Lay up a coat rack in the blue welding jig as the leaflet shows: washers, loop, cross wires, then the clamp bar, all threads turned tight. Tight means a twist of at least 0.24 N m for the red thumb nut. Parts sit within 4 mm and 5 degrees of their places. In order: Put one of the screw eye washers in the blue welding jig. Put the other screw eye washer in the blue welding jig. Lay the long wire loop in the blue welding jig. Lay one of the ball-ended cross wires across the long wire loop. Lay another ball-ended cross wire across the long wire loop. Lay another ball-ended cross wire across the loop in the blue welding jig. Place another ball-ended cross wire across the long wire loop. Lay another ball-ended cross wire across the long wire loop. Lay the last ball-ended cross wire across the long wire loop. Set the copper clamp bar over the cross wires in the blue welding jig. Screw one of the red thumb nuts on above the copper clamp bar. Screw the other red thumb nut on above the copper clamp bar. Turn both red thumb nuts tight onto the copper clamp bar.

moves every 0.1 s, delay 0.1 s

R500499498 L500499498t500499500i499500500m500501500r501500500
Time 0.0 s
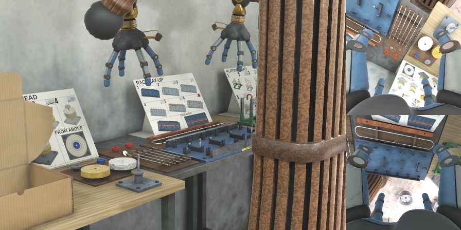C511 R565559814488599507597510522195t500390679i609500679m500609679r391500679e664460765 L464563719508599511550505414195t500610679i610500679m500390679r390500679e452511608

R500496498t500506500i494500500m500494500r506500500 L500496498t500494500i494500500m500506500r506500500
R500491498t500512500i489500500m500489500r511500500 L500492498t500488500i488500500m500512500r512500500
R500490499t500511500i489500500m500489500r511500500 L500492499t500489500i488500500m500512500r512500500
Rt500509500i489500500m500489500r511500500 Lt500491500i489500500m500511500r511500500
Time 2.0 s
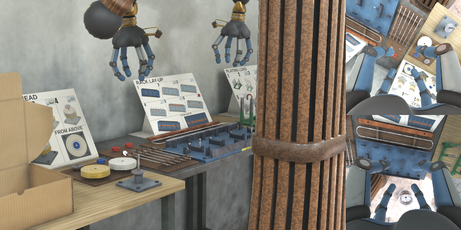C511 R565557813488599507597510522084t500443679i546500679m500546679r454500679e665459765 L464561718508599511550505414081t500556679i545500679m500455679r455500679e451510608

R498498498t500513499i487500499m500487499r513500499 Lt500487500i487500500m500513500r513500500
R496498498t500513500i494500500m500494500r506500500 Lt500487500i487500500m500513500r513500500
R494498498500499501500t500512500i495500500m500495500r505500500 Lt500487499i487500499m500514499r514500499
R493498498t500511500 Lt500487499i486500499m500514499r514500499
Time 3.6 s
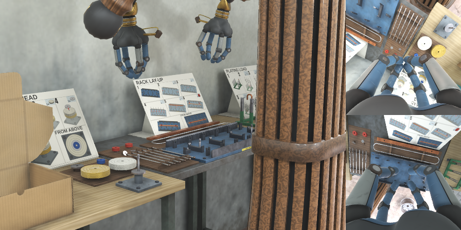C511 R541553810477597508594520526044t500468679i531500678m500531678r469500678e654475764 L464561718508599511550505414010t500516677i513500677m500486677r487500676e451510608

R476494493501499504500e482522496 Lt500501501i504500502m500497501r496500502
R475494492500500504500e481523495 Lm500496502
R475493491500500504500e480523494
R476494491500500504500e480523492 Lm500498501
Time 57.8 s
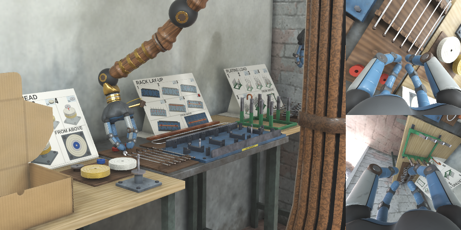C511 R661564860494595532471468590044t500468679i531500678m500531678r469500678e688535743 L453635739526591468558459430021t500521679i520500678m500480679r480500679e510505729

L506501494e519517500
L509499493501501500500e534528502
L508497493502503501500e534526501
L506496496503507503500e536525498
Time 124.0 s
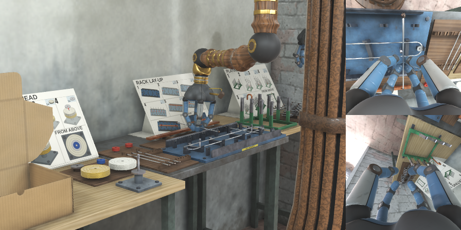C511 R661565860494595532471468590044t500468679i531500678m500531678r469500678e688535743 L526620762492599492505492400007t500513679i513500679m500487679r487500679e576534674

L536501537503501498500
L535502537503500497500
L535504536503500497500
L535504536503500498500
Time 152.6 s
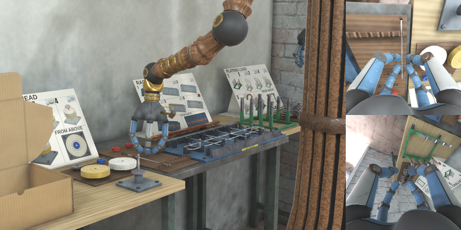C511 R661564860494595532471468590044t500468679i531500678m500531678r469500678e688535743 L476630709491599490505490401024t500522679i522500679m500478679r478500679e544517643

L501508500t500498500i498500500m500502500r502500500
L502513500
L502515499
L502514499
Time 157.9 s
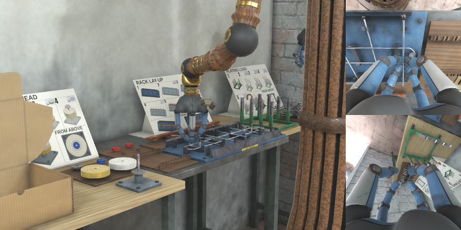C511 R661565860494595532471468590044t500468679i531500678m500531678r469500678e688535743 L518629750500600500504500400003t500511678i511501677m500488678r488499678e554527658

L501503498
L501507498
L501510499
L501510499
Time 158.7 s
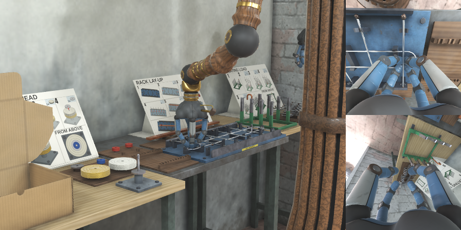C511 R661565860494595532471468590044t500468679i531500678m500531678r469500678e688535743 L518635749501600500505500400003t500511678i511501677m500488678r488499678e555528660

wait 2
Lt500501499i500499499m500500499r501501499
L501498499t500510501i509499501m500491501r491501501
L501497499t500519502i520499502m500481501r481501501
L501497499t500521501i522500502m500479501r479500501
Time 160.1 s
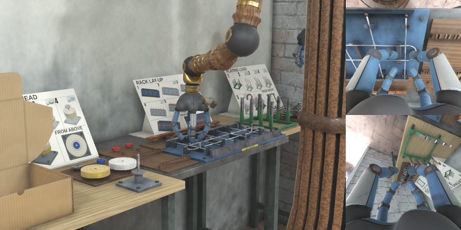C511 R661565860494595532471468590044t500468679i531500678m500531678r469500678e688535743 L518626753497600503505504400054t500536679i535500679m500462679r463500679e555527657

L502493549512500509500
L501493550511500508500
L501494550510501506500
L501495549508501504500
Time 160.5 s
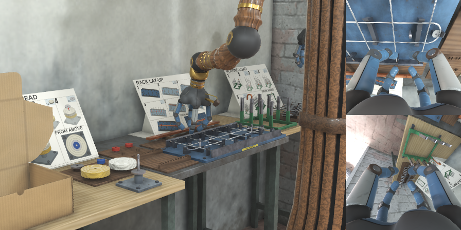C511 R661565860494595532471468590044t500468679i531500678m500531678r469500678e688535743 L519622774486597520504521402050t500535679i535500679m500465679r465500679e558529663

L501496550506500503500
L501496550
L501496550
L501496550498500500500
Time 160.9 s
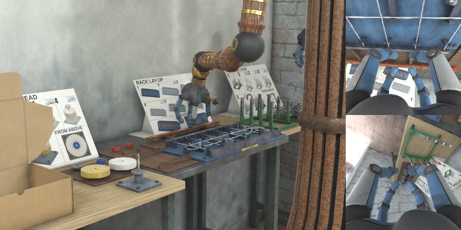C511 R661564860494595532471468590044t500468679i531500678m500531678r469500678e688535743 L519620796483594528502529404050t500535679i535500679m500465679r465500679e564534679

L501495548496500501500
L502495544495500501500
L501498541495499502500
L500502539494499502500
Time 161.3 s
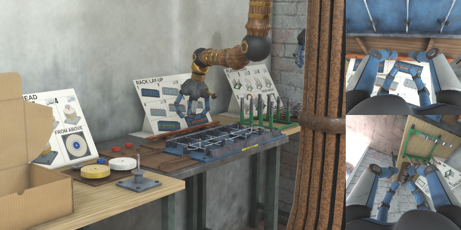C511 R661565860494595532471468590044t500468679i531500678m500531678r469500678e688535743 L520619817483596524502524403050t500535679i535500679m500465679r465500679e575534707

L500506529496499502500
L500510513
L500509501499500501500
L500503498
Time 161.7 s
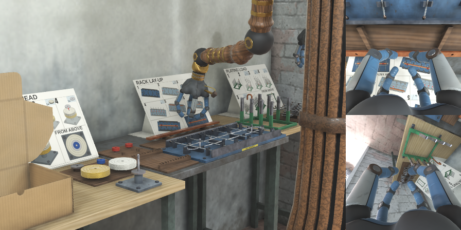C511 R661565861494595532471468590044t500468679i531500678m500531678r469500678e688535743 L520622830481597518502519402050t500534679i535500679m500465679r465500679e580530726

hold
hold
hold
hold
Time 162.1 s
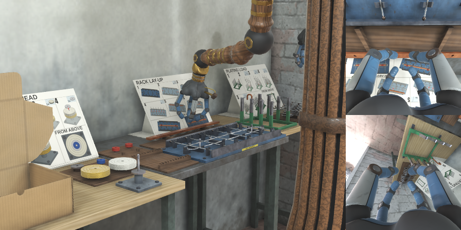C511 R661565860494595532471468590044t500468679i531500678m500531678r469500678e688535743 L520622829481597518502518402050t500534679i535500679m500465679r465500679e580530727

L500500499
L499500498
hold
hold
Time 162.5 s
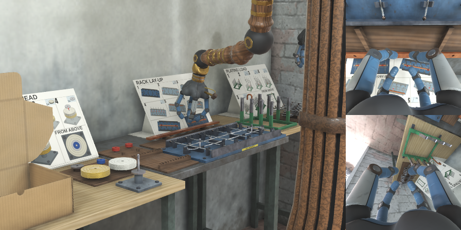C511 R661565860494595532471468590044t500468679i531500678m500531678r469500678e688535743 L520623830481597518502518402050t500534679i535500679m500465679r465500679e580530727

hold
L498504501499500498500
L495509503497500497500
L492515505495500495500
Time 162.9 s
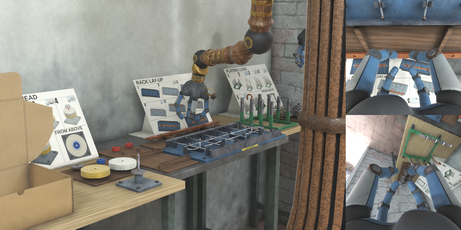C511 R661565860494595532471468590044t500468679i531500678m500531678r469500678e688535743 L519624830482597517502518402050t500534679i535500679m500465679r465500679e580530729

L491518507494500493500
L491518506494500493500
L493515505496500495500
L496512502498500497500
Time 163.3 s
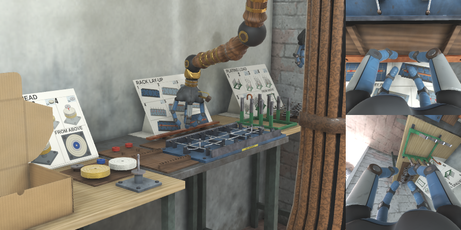C511 R661565861494595532471468590044t500468679i531500678m500531678r469500678e688535743 L516632833491599508503509400050t500534679i535500679m500465679r465500679e575523745

L499509499
L500508499
L500507498
hold
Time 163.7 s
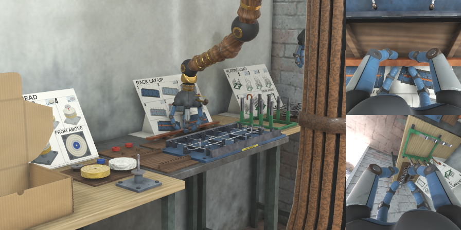C511 R661565860494595532471468590044t500468679i531500678m500531678r469500678e688535743 L515637833494600506503507400050t500534679i535500679m500465679r465500679e571519751

L500500499
hold
hold
hold
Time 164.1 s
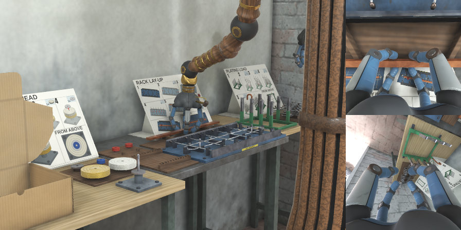C511 R661565860494595532471468590044t500468679i531500678m500531678r469500678e688535743 L515638833493600507503507400050t500534679i535500679m500465679r465500679e570519751

hold
hold
L501499498
hold
L500499498
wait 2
Lt500496500i495500500m500505500r505500500
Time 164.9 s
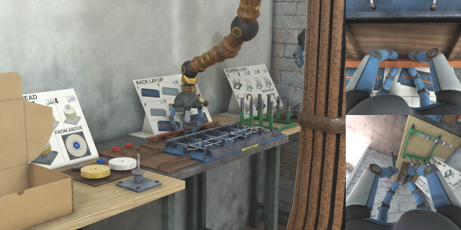C511 R661565860494595532471468590044t500468679i531500678m500531678r469500678e688535743 L515638833494600507503507400050t500534679i535500679m500465679r465500679e570519751

hold
Lt500495500i495500500r505500500
Lt500495500i495500500m500505500r506500500
Li495500500m500505500
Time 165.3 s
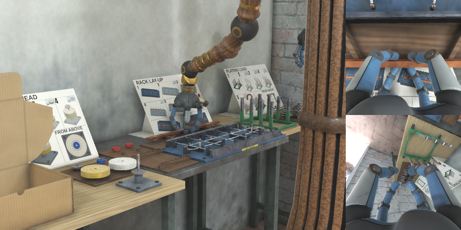C511 R661565860494595532471468590044t500468679i531500678m500531678r469500678e688535743 L515638833494600507503507400041t500530679i530500679m500469679r470500679e570519751

Lt500499500i499500499m500501500r502500499
Lt500490495i484500492m501515493r516501492
Lt500481489i472500483m501528484r529501483
Lt500479487i470499482m501531481r532501480
Lt500481489i476496486m503527484r528504483
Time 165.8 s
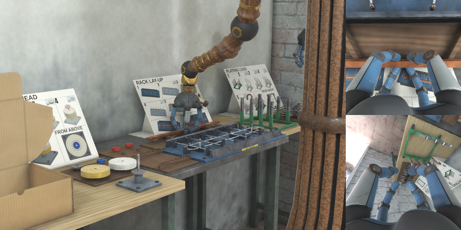C511 R661565860494595532471468590044t500468679i531500678m500531678r469500678e688535743 L515638833494600506503507400032t500526678i523503676m498474678r475497678e570519751

L500497499500500500500t500481489i480492488m507525484r526508483
Lt500480488i478492486m508527482r528510482
Lt500479488i477491486m508528482
Lt500479487i476490485r529511481
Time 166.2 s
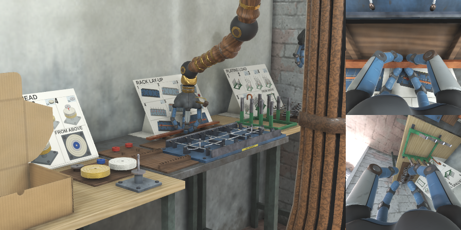C511 R661565860494595532471468590044t500468679i531500678m500531678r469500678e688535743 L515638833494600506504506400028t500525677i520505675m495477676r477495676e570519751

Lt500478487m509528482r529512481
L501495500i476489485r529513481
hold
L500495500i476488485m510528482r529515481
hold
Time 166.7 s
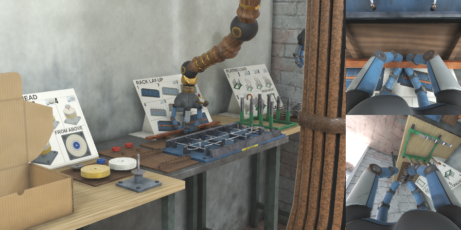C511 R661565860494595532471468590044t500468679i531500678m500531678r469500678e688535743 L515638833494600506504506400028t500525677i520505675m496477676r477495676e570519751

Lt499479487i476486485m510527482r528517481
hold
L501492498t499479487i477484485m511527482r528518481
L501487498
L502481497t499479487i476483485r528520481
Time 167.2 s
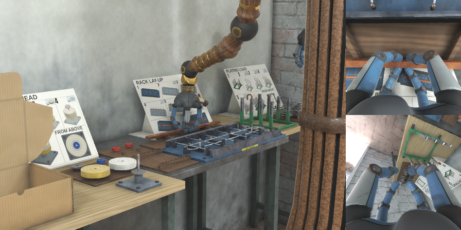C511 R661565860494595532471468590044t500468679i531500678m500531678r469500678e688535743 L515637833494600506504506400028t500525677i521505675m496477676r477495676e570519751

L504475495
L508474492t499478487i476482484m512527482r528521480
L513476488t499479487m513527482r528522480
L517479484
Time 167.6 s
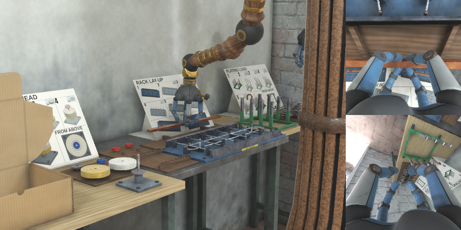C511 R661565860494595532471468590044t500468679i531500678m500531678r469500678e688535743 L517629832494600506504507400028t500525677i521504675m496477676r477496676e575523744

L520481482t499479487i476480484
L523486478499500499500
L526491476t499479487i476479484m514527482
L528495474499500499500t499479487
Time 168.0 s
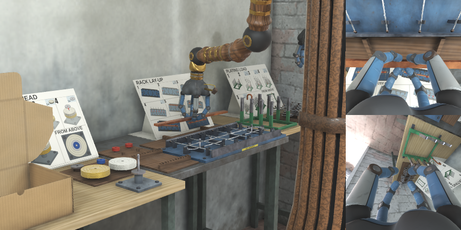C511 R661565860494595532471468590044t500468679i531500678m500531678r469500678e688535743 L525622824494600506504506400028t500525677i521504676m496477676r477496676e580529730

L529497473499500498500t499479487m515527482
L529498472t499479487r528522481
L529498472499500498500t498479487
L528499473t498479487m516528482
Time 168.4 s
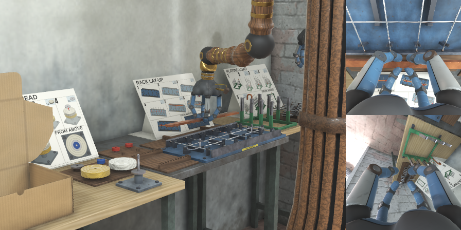C511 R661565860494595532471468590044t500468679i531500678m500531678r469500678e688535743 L538621813495600505504505400028t500525677i521504676m496477676r477496676e579534713

L527500475499500498500t498479487
L525501477t498479487
L524502478t498479487m517527481r527521481
L522504479t498479487
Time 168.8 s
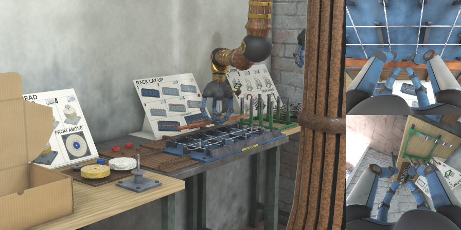C511 R661565860494595532471468590044t500468679i531500678m500531678r469500678e688535743 L549622802496600504504504400029t500525677i521504676m497477676r477496676e573535698

L520505481t498479487r527521482e488499482
L516503485t498479487m517527481e490499487
L512502488t498479487e493499491
L507500492t498479487m518527481
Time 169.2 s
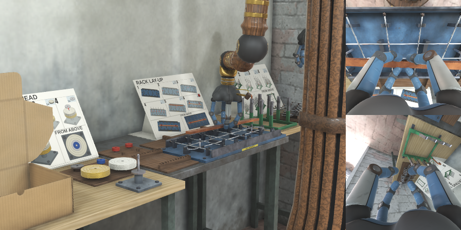C511 R661565860494595532471468590044t500468679i531500678m500531678r469500678e688535743 L558625794496600504504504400029t500525677i521504676m497476676r477496676e568535689

Lt498479487r526521482
Lt498479487
Lt498479487m518527481
Lt498479487
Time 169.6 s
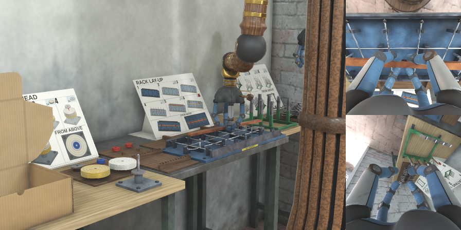C511 R661565860494595532471468590044t500468679i531500678m500531678r469500678e688535743 L560626792497600504504504400029t500525677i521504676m497476676r478495676e567535687

Lt498479487m519527481
L500497499t498479487
L500498499t498479487
L501498499t498479487
Lt498479487i475479483m519527481
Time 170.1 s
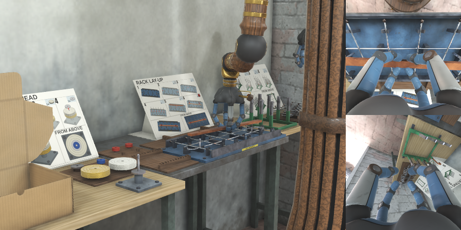C511 R661565860494595532471468590044t500468679i531500678m500531678r469500678e688535743 L560626792497600503504504400029t500525677i521504676m497476676r478495676e567535688

Lt498479487
Lt498479487
L500497499t498479487
L499499499501499499500t498479487
L499501499501499498500t498479487
L499502498501498497500t498479487
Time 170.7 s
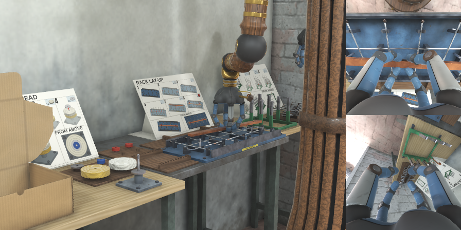C511 R661565860494595532471468590044t500468679i531500678m500531678r469500678e688535743 L560627792498600504505504400029t500525677i521504676m498476676r478495676e567535688

L499501498t498478487
L499500499t498478487
L500499500t498478487
L501498499t498479487
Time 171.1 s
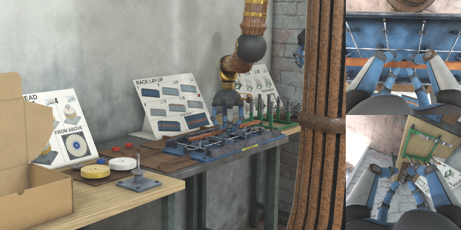C511 R661565860494595532471468590044t500468679i531500678m500531678r469500678e688535743 L559629792500600504507504400029t500525677i521504676m498476676r478495676e567535688

L502498497t498479487i476479483r525521483
L500498498t497479487
L499497500t497478487
L500497500t497478487r526521483
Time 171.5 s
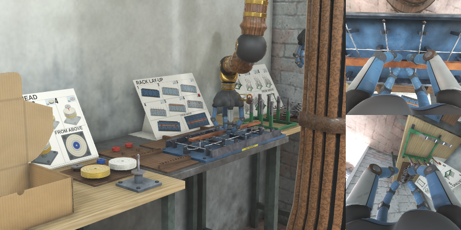C511 R661565860494595532471468590044t500468679i531500678m500531678r469500678e688535743 L559630792500600504506504400029t500525677i522504676m498476676r478495676e567535688

L502498499t497478486i475479483
L502499499t497478486
L500499499t497478486
Lt497478486
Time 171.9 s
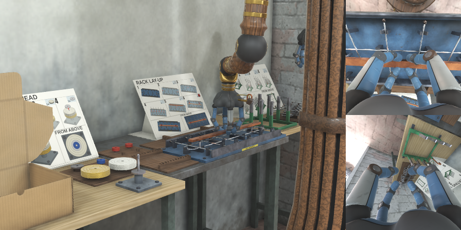C511 R661565860494595532471468590044t500468679i531500678m500531678r469500678e688535743 L560631792500600504507504400029t500525677i521504676m498476676r478495676e567535688

Lt497478486
Lt497478486
Lt497478486
Lt497478486
L500499499t497478486
L500501499t497478486
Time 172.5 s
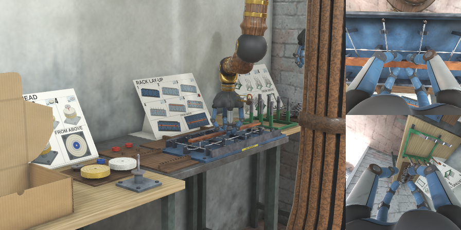C511 R661565860494595532471468590044t500468679i531500678m500531678r469500678e688535743 L559631792500600504507504400029t500525677i521504676m498476676r478495676e567535688

L501503499t497478486
L501504499t497478486m519528480r526522482
L500504499t497478486
L500502499t497478486
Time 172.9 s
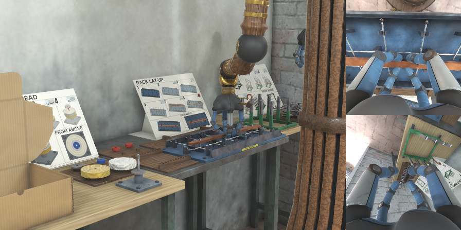C511 R661565860494595532471468590044t500468679i531500678m500531678r469500678e688535743 L559634792500600504507504400029t500525677i522504676m498476676r478495676e568535689

Lt497477485
Lt497477485
Lt497477485i475479482
Lt497477485
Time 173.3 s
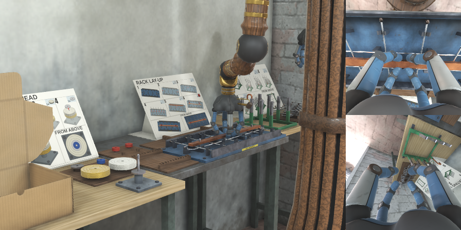C511 R661565860494595532471468590044t500468679i531500678m500531678r469500678e688535743 L559635792500600505507505400028t500525676i521504676m498476676r478495676e568535689

Lt497477485r527522482
Lt497477485i474478482m520529479
L500502499t498483490i479489487m510523485r522512487
L500501499t499495497i494496497m504507497r506504497
